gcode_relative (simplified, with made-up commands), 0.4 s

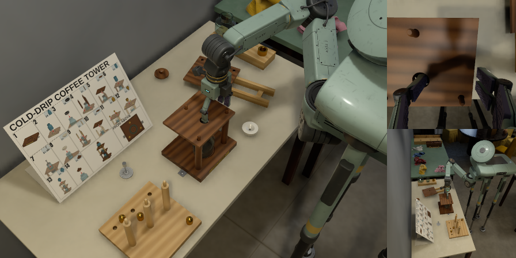R 537 73 182, 0 -1 -100, 0 -100 1, 87. Base. Camera 41 770 1156, 40 -48 -78, -76 -65 0

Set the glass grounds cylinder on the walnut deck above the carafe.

G91 G1 X0.5 Y-2.2 Z21.0 A0.0 B0.0 C0.0 S87.1
